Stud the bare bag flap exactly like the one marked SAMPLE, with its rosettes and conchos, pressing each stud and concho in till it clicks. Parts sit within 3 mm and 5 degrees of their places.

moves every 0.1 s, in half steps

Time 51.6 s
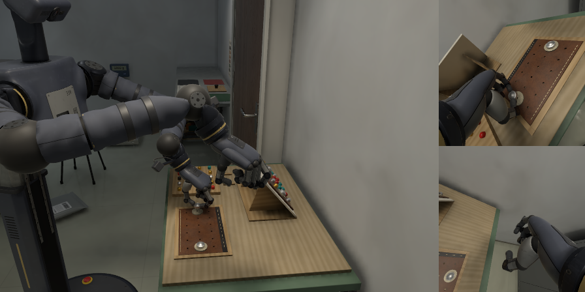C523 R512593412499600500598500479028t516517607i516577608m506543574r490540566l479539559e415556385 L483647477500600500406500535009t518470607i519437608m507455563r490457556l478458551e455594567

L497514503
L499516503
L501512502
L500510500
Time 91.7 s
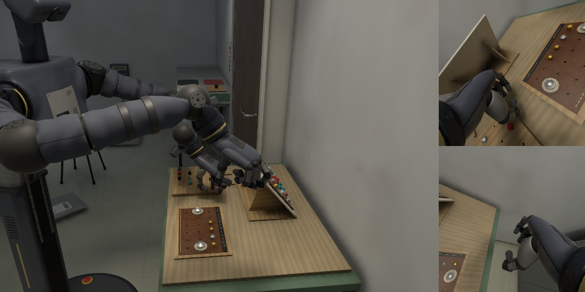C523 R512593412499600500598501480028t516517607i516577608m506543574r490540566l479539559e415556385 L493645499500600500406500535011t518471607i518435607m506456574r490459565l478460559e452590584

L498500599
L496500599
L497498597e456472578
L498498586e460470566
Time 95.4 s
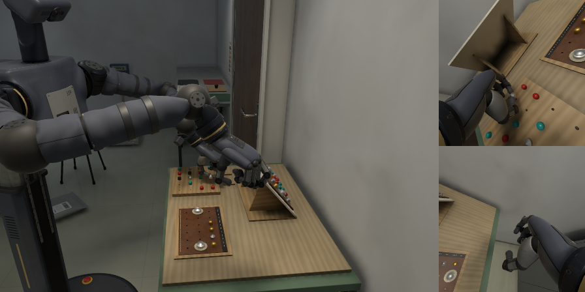C523 R512593412499600500598500479028t516517607i516577608m506543574r490540566l479539559e415556385 L493644517499600500404500529002t518466606i519442608m507455563r490458557l479460551e444586601

L501502399502490499500m500500499r500499499l500499499e546528411
L500502396500492500500e541526404
L500502396500492500500e536522400
L500504396500490500500e530518397
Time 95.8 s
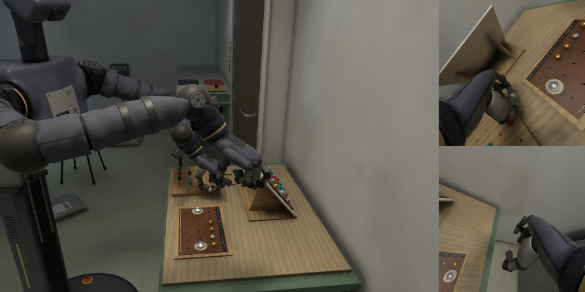C523 R512593412499600500598500479028t516517607i516577608m506543574r490540566l479539559e415556385 L493645495499600500403499522002t518466606i519442608m507455563r490457556l478459551e453591580

L501504399499490498500e521516396
L501502410499492498500e513512408
L500502423500494500500e508506423
L499506445500496500500
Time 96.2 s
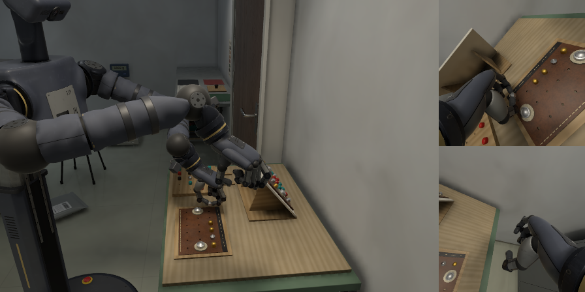C523 R512593412499600500598500479028t516517607i516577608m506543574r490540566l479539559e415556385 L493646475499600500401499516002t518466606i519442608m507455562r490457556l478459551e456594560

L500506464
L499508481
L499508492
L499508496
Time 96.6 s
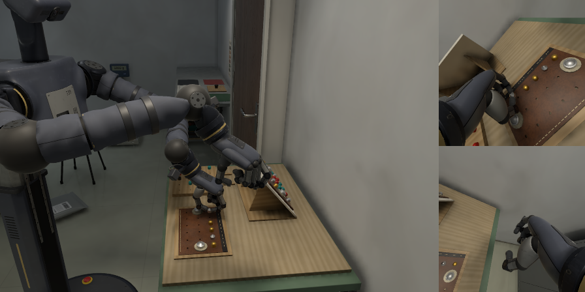C523 R512593412499600500598500479028t516517607i516577608m506543574r490540566l479539559e415556385 L493647470500600500401499515002t518466606i519442608m507455562r490457556l478459551e456595554

L500510500
hold
L501504502
L500502500
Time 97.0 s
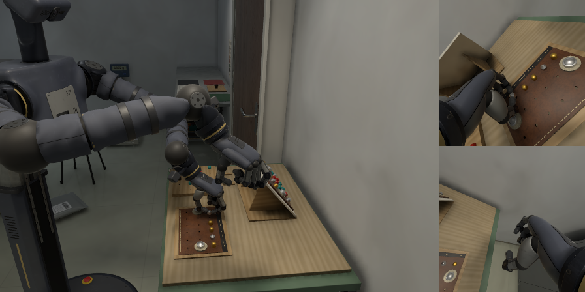C523 R512593412499600500598500479028t516517607i516577608m506543574r490540566l479539559e415556385 L493649470500600500401500515002t518466606i519442608m507455562r490457556l478459551e455595554

hold
hold
hold
L500506500
L499514503
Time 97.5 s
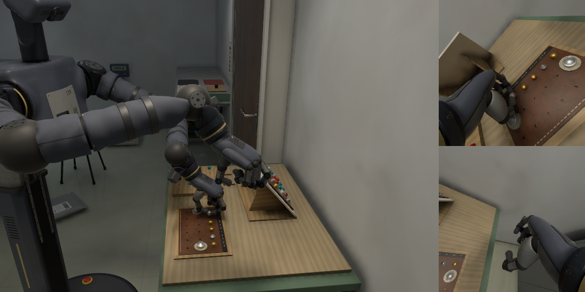C523 R512593412499600500598500479028t516517607i516577608m506543574r490540566l479539559e415556385 L493650469500600500401500515002t518466606i519442608m507455562r490457556l478459551e455596554

L499516503
L501512502
L500508500
hold
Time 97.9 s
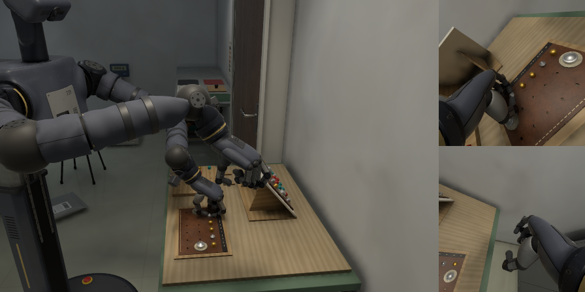C523 R512593412499600500598501479028t516517607i516577608m506543574r490540566l479539559e415556385 L493652470500600500401500515002t518466606i519442608m507455562r490457556l478459551e455597554

hold
L500502500i502510494
hold
hold
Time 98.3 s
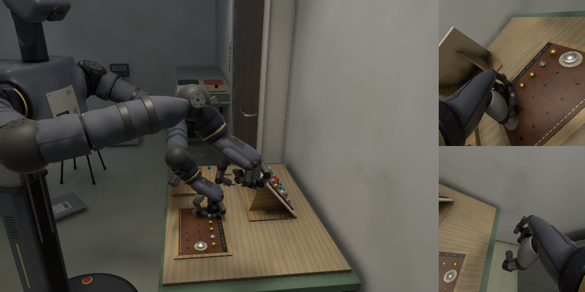C523 R512593412500600500598500479028t516517607i516577608m506543574r490540566l479539559e415556385 L493652470500600500401500515002t518466606i520442608m507455562r490457556l478459551e455597554

L500512500t501491496i500511493
L500522500t501490495i500512492
L498524501
hold
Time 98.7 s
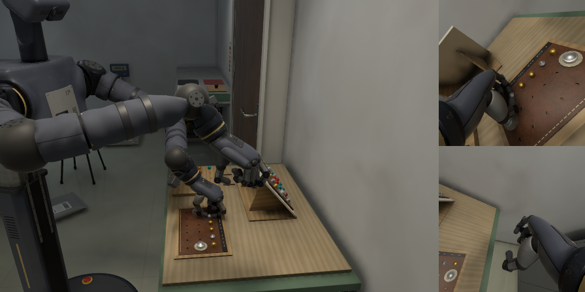C523 R512592412500600500598500480028t516517607i516577608m506543574r490540566l479539559e415556385 L493653470501600499401501515003t517466606i518442607m507455562r490457556l478459551e454598554

L500522500
Lt501489495i502512495
hold
hold
L498512501t502491496i502509496
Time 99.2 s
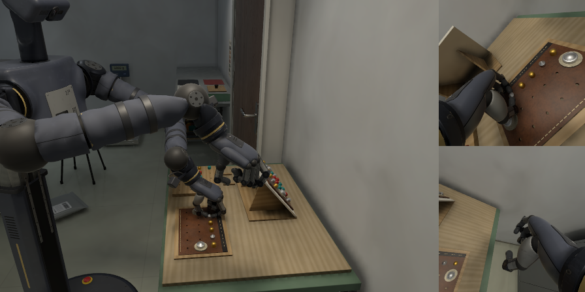C523 R512592413500600500598500480028t516517607i516577608m506543574r490540566l479539559e415556385 L493653470501600499401501515003t517466606i518442607m507455562r490457556l478459551e454598554

L498502501t501497499i501503499
L500498500t500501500i500499500
L500496500t499503500i499498500
L500488500t500504501i499497499
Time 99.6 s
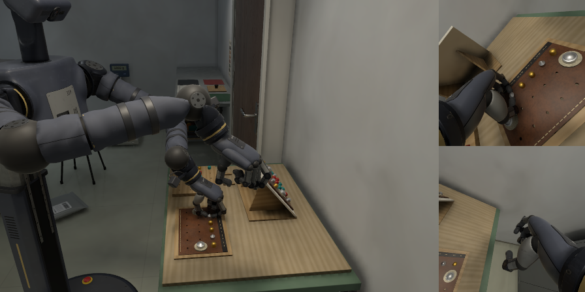C523 R512593412499600500598501479028t516517607i516577608m506543574r490540566l479539559e415556385 L493653470500600500401500516005t517467606i518440607m507455562r490457556l478459551e454598554

L500480500t500503500i500497499e507486502
L500474504i499497500m500500502r500501501l500501501e509482507
L499472513t500501500i499497501m500501506r500503503l500501503
L495476527500504500500m500502507r500502506l501502506
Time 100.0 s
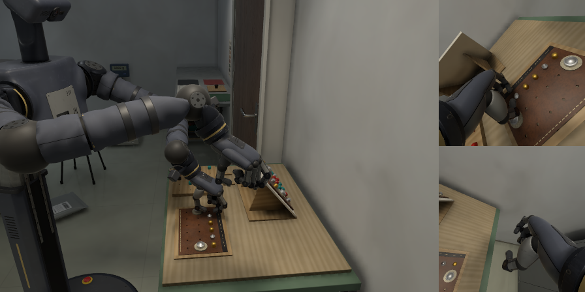C523 R512593412499600500598501479028t516517607i516577608m506543574r490540566l479539559e415556385 L493648471500600500401500515009t517471606i518437607m507456565r490459557l478459552e456595555

L492482541500506500500m500501507
L490488559500506500500i500499500m500500506r500500503
L489494574500506500500r500500502l500500502
L488500588500506500500r500500502e484488591
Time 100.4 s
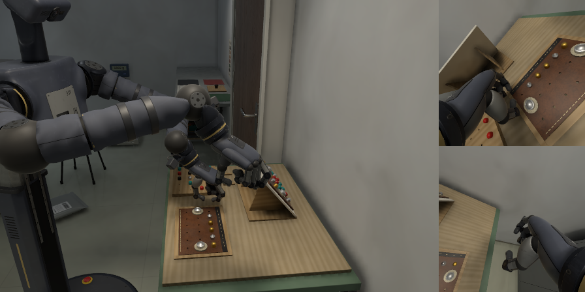C523 R512593412499600500598501480028t516517607i516577608m506543574r490540566l479539559e415556385 L491645483500600500402500520010t517471606i518435607m507457573r490460563l479461557e455594569

L484500595501508502500r500500502l500500502e478482597
L483498598501508502500r500500502e471480600
L483500598500506500500r500500502l501500502
L483500598500506500500
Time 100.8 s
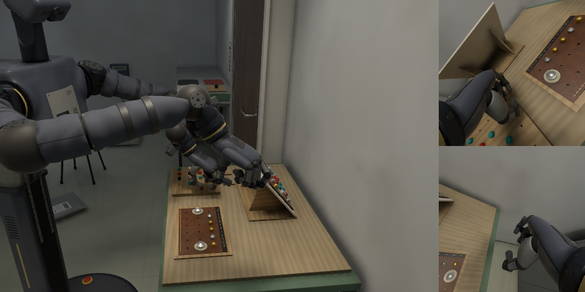C523 R512593412499600500598501480028t516517607i516577608m506543574r490540566l479539559e415556385 L488645504500600500403500525010t517471606i518435607m507457574r490460565l479461559e449590590

L485498599501508502500
L483500600501508502500
L483500598500506500500
L483498598500506500500e437454578
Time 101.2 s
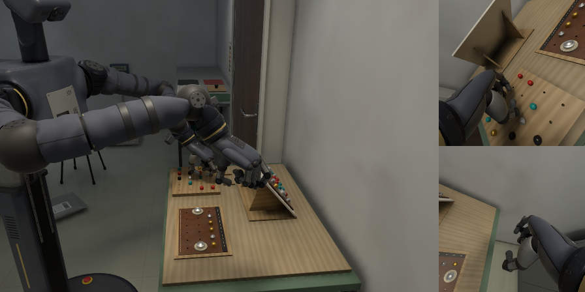C523 R512593412499600500598501480028t516517607i516577608m506543574r490540566l479539559e415556385 L484645526500600500405500530010t517471606i518435607m507457574r490460566l479461560e436584610

L485498597500506500500
L487500586500506500500
L488502571501504502500
L491502552501504502500
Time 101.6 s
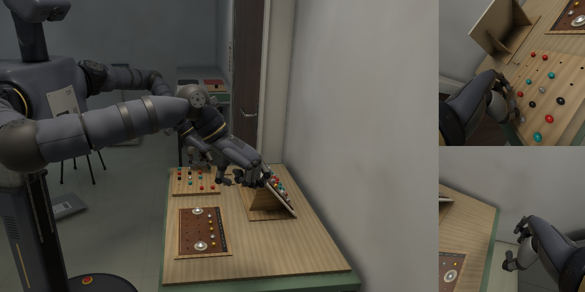C523 R512593412499600500598500480028t516517607i516577608m506543574r490540566l479539559e415556385 L481644545500600500406500534010t517471606i518435607m507457574r490460566l479461560e423575623

L496504536
L497508520
L499508509
L500508504
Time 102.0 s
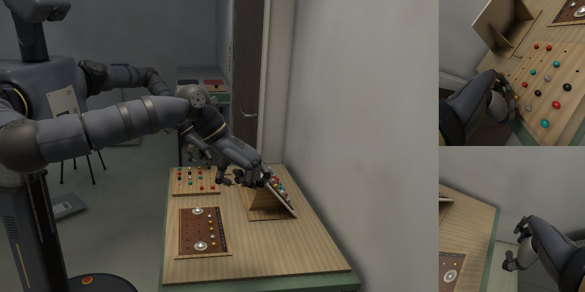C523 R512593412499600500598501479028t516517607i516577608m506543574r490540566l479539559e415556385 L481646550500600501406500535010t517471606i518435607m507457574r490460566l479461560e420573626

L500508500
L500508500
hold
L500502500
